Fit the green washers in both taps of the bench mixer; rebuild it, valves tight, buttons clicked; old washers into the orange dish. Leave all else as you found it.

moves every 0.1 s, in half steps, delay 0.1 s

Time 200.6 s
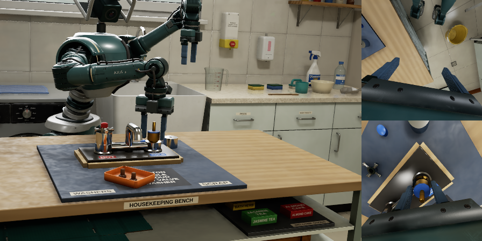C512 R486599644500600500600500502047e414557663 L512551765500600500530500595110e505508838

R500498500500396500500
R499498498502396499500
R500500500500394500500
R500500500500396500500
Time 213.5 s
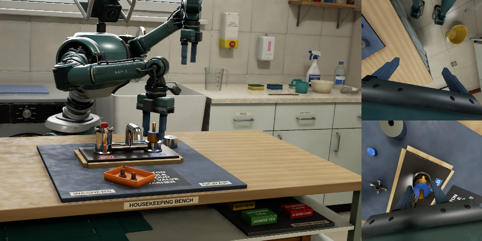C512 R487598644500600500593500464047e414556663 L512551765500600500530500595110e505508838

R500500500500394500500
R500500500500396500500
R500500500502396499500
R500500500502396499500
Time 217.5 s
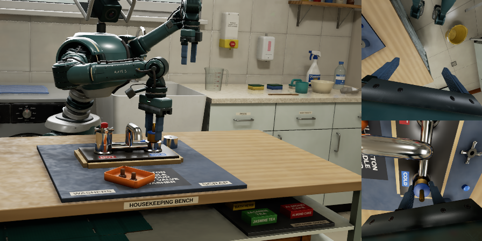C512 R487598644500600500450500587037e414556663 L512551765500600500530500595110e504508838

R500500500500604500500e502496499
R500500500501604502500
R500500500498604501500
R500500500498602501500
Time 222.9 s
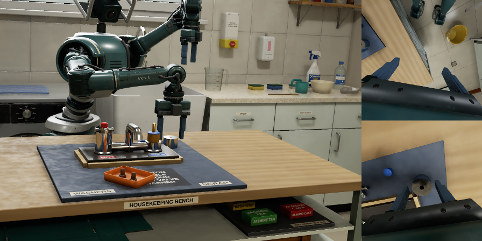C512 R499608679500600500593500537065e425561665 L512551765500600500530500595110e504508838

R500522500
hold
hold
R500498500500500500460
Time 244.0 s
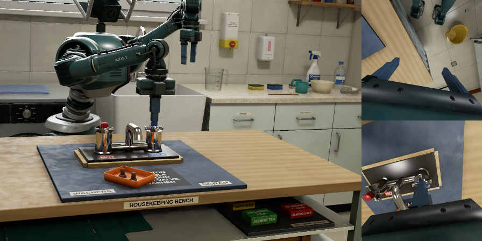C512 R486585644501600500593499537000e417553663 L512551765500600500530500595110e504508838

R503504500
R495496497500500503500
R492494497
R497496500
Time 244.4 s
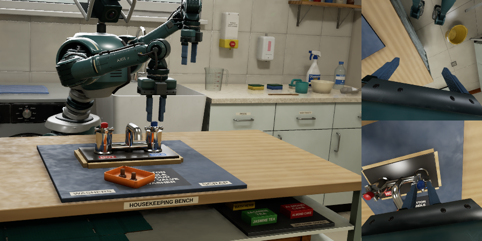C512 R486584644500600500593500538030e417553663 L512551765500600500530500595110e504508838

R501506502
R501514502
R500518500
R500516500
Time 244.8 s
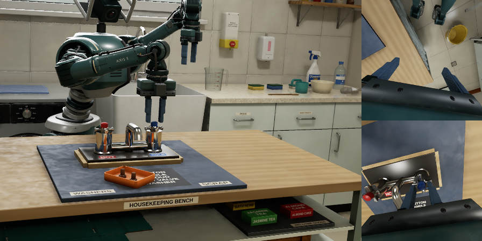C512 R487587644500600500593500538030e417554663 L512551765500600500530500595110e504508838

R500510500
hold
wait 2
R500500500500500500470
hold
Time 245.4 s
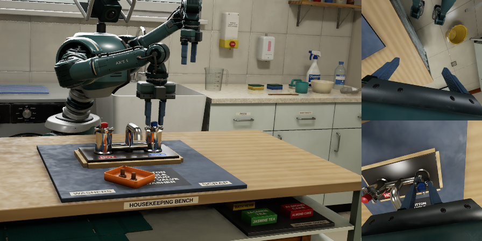C512 R487588644500600500593500538030e416554663 L512551765500600500530500595110e504508838

hold
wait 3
R503498500
R503496500
hold
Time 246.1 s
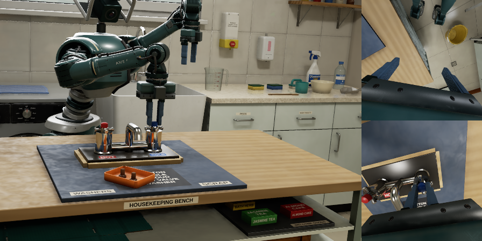C512 R486588644500600500593500538020e417554663 L512551765500600500530500595110e504508838

hold
R500500500500500500500
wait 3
R501498502500500500540
R503496500500500500540
R502496499500500500540
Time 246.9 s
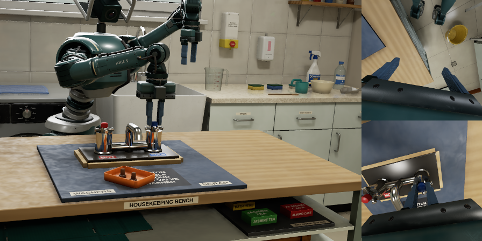C512 R487588644500600500593500538029e417554663 L512551765500600500530500595110e504508838

R500498500500500500540
R500500500500500500537
hold
hold
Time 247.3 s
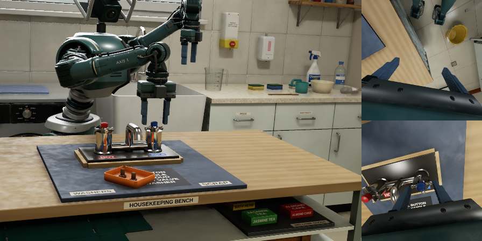C512 R487587644500600500593500538065e417554663 L512551765500600500530500595110e504508838

hold
hold
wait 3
R500492500
R498472501
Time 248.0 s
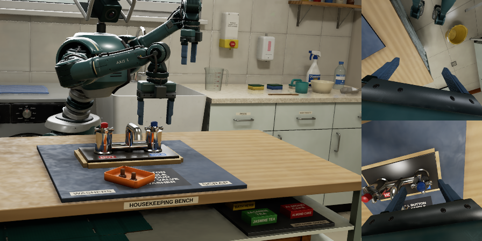C512 R487587644500600500593500538080e417554663 L512551765500600500530500595110e504508838

R495450507
R487434519
R477432535e484476500
R465450554e466472497
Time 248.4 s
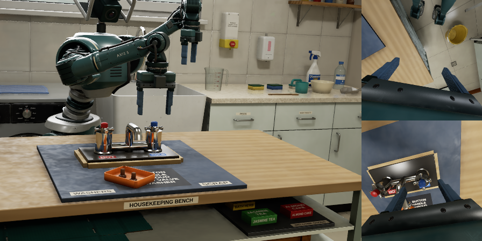C512 R485576647500600500593500538080e417550663 L512551765500600500530500595110e504508838

R456468569e451478498
R453480574e449482499
R458488568e453488501
R468492551e469494500
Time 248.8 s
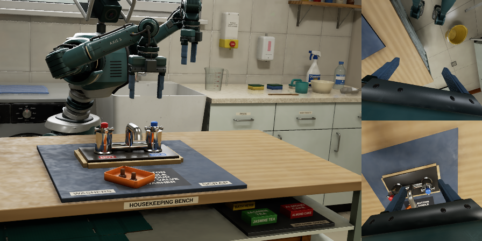C512 R476569662500600499593500538080e406546663 L512551765500600500530500595110e504508838

R480496533e484500500
R492498515e493496501
R498500504e500500500
hold
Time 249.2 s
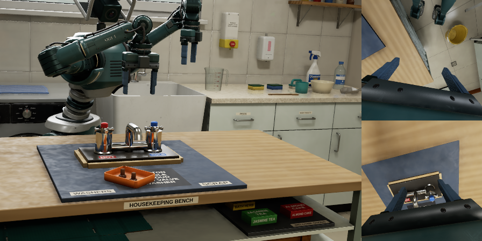C512 R472568667500600499593500538080e404546663 L512551765500600500530500595110e504508838

hold
hold
hold
hold
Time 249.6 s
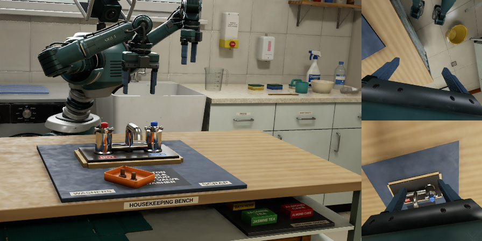C512 R472568667500600500593500538080e404546663 L512551765500600500530500595110e504508838

hold
hold
hold
hold
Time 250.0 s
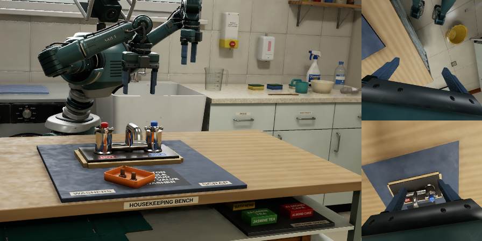C512 R472568667500600500593500538080e404546663 L512551765500600500530500595110e504508838

hold
hold
hold
hold
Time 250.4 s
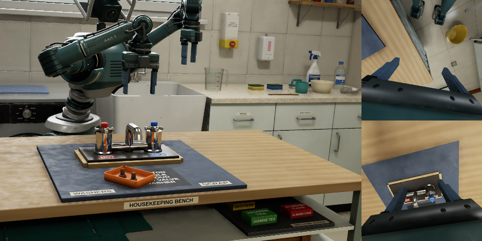C512 R472568667500600500593500538080e404546663 L512551765500600500530500595110e504508838

done
